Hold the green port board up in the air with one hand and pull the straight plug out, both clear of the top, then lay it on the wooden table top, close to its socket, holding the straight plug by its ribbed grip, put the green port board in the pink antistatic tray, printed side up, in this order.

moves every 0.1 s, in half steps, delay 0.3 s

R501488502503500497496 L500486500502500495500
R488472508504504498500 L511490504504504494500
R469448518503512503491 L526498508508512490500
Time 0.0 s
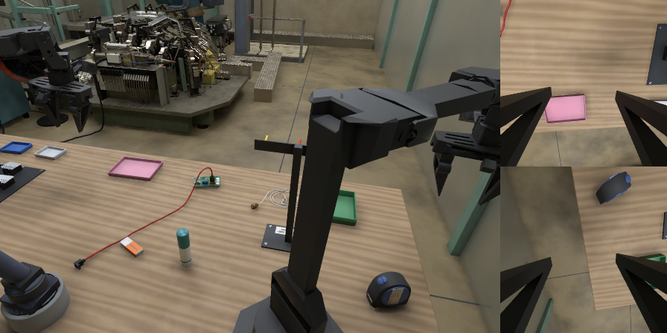C533 R596591364498600499404498529066 L388589428499600499404499529066

R440420533506522508500 L545510513513522485500
R415398545507530510493 L564522515517530479500
R398386550507534515500 L575528517520536476500
R391384551507536516493 L581530519519538474500
R387388551506538519500 L582532520521538473500
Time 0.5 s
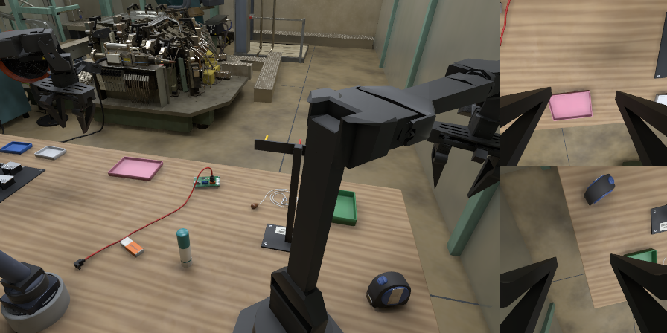C533 R592588366493600498407494535055 L390590429502600502406501534066

R386392549506538519496 L582530522521538473500
R382402549506538519500 L584530521520536471500
R377412549509538520500 L585530519518536472500
R373428550509538520500 L583528520518536472500
R369444550507538521497 L582528520518536472500
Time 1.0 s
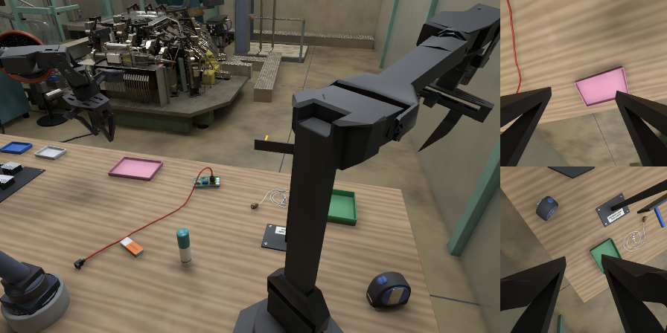C533 R570568378478597504425480563036 L407598433522597513421510560066

R365460550508538523500 L585522523519536469500
R362474549508538523500 L588516526521536469500
R361482547508540523500 L589514528521534469500
R361486547508540523500 L589512528520534467500
R361490547509540525500 L593516526520534467500
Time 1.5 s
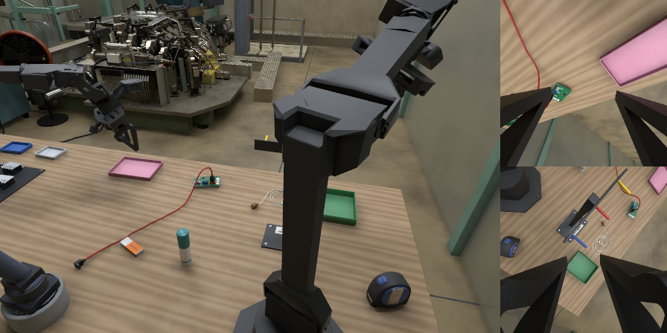C533 R548559388466593512448471580033 L422604436540590516439514578066

R361492547509540525500 L593522526520534467500
R364492548507540525500 L597528525521534469500
R364492548507540525500 L598534524519532469500
R366492547508540523500 L599542521517530470500
R365492545508540523500 L599546519516528471500
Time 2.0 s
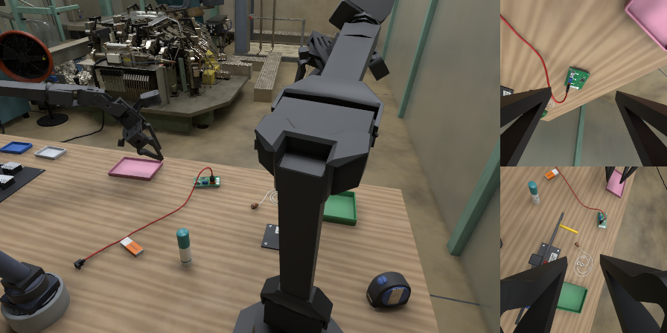C533 R519559399456586527484463592033 L440613440561578513468510594066

R364494548508540523500 L589542517513524475500
R365500552505540522500 L575530515510518478500
R377498549506536519500 L554510513507510481500
R398498541506530517500 L535492510
R432498528506520513500 L520478511502500490500
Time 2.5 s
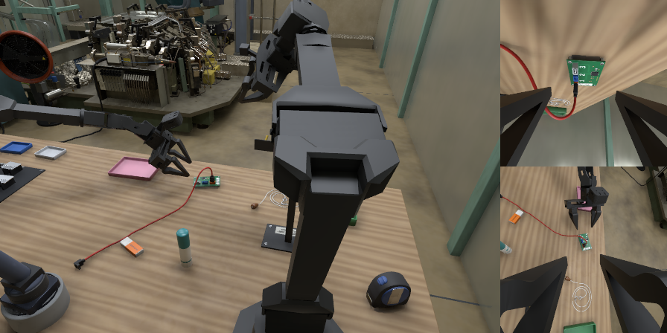C533 R492560410453578541519463591033 L458627443575566506491501600066

R464496516
hold
hold
L510476507499500494497
L520484506499496492500
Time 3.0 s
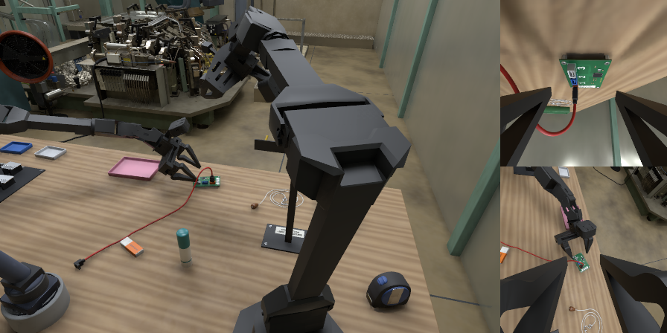C533 R476560416453572551537464586033 L463630443578563504495500600066

L534494507497494488495
L543504507498492486500
L548508505501492487500
L546504499500494489500
L536498497
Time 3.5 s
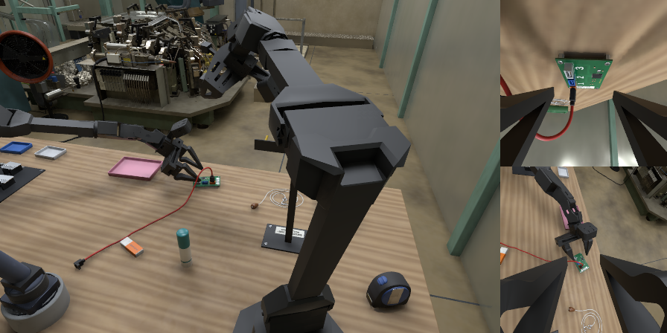C533 R476560416453572551538464585033 L465632444579561505493502600060

L525488497
L515482500502502495500
L512476501
hold
hold
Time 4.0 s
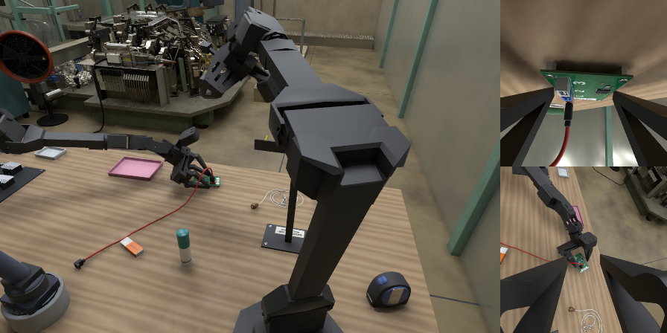C533 R476560416453572551538464585033 L471637444580559506490503599060

L507474501502500495480
hold
hold
hold
R495496502 L505468502
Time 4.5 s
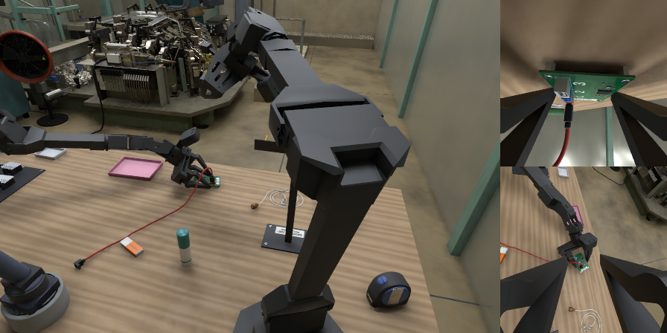C533 R476560416453572551538464585033 L471637444580559506490503599053

R477506508501502508500 L501440502502504495500
R453520517501502517500 L493406503502508495500
R422534526503500527500 L477372504502516495500
R399542534505500535500 L463344506503522492500
R386546540505500540500 L441338511504528489500
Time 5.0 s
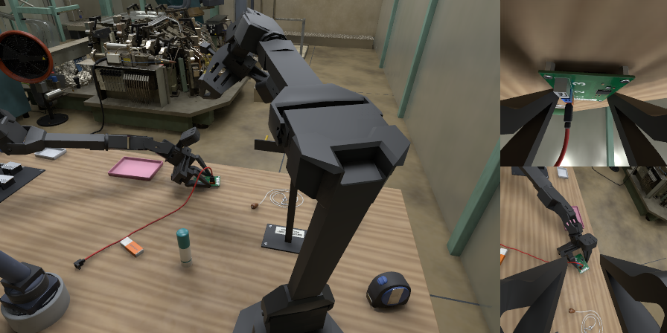C533 R474561417453571551539464585033 L471637444580559505491503600049

R383550542505500541500 L416356513504534489500
R386552544504500544500 L393384515503538492500
R392554542503502547500 L381402514501540493500
R402560542502504548500 L376410512499540494500
R414564538501506550500 L374414508501542493500
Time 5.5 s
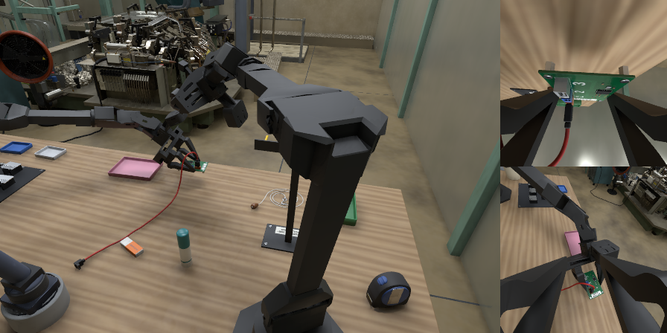C533 R455571425437557552545472585033 L460622444579561490512501599049

R428570535499504551500 L374418506501544493500
R441572531498504554500 L377422505504544494500
R455572531496506554500 L393430506504538494500
R465568529496506554500 L414436504504530494500
R475554527498506549500 L445444500
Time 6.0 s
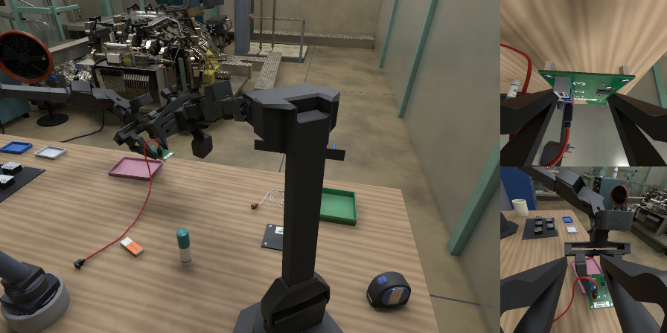C533 R437583431423537553549481585033 L437616446572562469538501592049

R482538523500506539500 L472450497504510494500
R489518516
R493502508502502514500
hold
R496488502502500505500
